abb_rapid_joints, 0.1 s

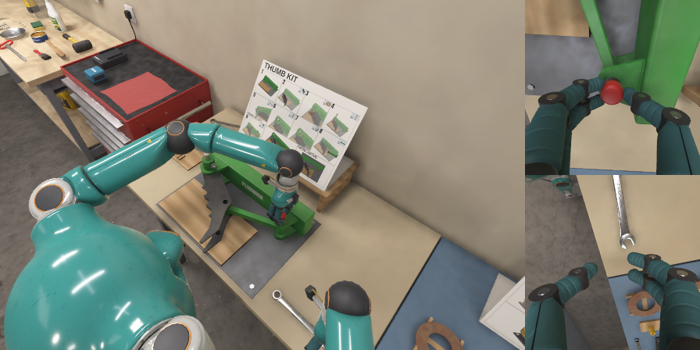R joints 97 120 -81 134 108 -84 44, 277 -401 154, 1 -1 -100, 98 -18 1, 36, tips 0 -27 146, 12 26 147, -12 27 146. L joints 114 15 -84 61 -73 87 68, 478 -105 123, -2 2 -100, 100 0 -2, 20, tips 0 20 145, 12 -17 147, -12 -16 147. Torso joints 473. Base. Camera 60 -404 900, 48 44 -75, 68 -73 0
T_ROB_R: MoveAbsJ [97.4,120.0,-80.8,133.6,108.4,-84.5,44.4], vmax, fine, tool0;
T_ROB_R: g_MoveTo 36.0;
T_ROB_R: Set_thumb [0.0,-26.9,145.6];
T_ROB_R: Set_index [11.5,25.8,146.6];
T_ROB_R: Set_middle [-11.5,26.7,146.3];
T_ROB_L: MoveAbsJ [114.4,15.5,-84.4,61.4,-73.0,86.7,68.1], vmax, fine, tool0;
T_ROB_L: g_MoveTo 19.6;
T_ROB_L: Set_thumb [0.0,20.0,145.1];
T_ROB_L: Set_index [11.5,-17.1,147.0];
T_ROB_L: Set_middle [-11.5,-16.3,146.5];
Set_torso [472.6];
Set_base [0.0,0.0,0.0];

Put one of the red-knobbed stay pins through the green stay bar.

T_ROB_R: MoveAbsJ [97.4,120.0,-80.7,133.6,108.4,-84.5,44.4], vmax, fine, tool0;
T_ROB_R: g_MoveTo 36.4;
T_ROB_R: Set_thumb [0.0,-27.5,145.5];
T_ROB_R: Set_index [11.5,25.9,146.5];
T_ROB_L: MoveAbsJ [114.4,15.5,-84.4,61.5,-73.0,86.7,68.1], vmax, fine, tool0;
T_ROB_L: g_MoveTo 24.2;
T_ROB_L: Set_thumb [0.0,22.4,145.0];
T_ROB_L: Set_index [11.5,-20.6,146.9];
T_ROB_L: Set_middle [-11.5,-19.7,146.5];
Set_base [0.0,0.1,0.0];
